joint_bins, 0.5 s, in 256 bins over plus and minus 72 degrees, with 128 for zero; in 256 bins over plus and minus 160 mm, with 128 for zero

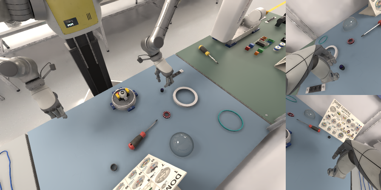R joints 90 83 -104 127 -132 51 -97, 516 -296 144, 0 0 -100, 100 -1 0, 22, tips 14 24 134, 16 77 135, 7 47 80, -11 43 71. L joints 93 55 -113 107 -133 56 -71, 608 224 64, 0 0 -100, -97 -25 0, 34, tips 14 -26 134, 25 -75 136, 7 -76 135, -11 -43 72. Torso joints 784. Base. Camera 1004 -169 705, -50 31 -81, 58 81 -4

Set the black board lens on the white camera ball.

128 128 128 128 128 127 127 55 128 128 128 128 128 128 128 128 128 128 128 128 121 121 129 120 123 127 131 83 128 128 128 128 128 128 128 128 128 128 128 128 128 128 128 128
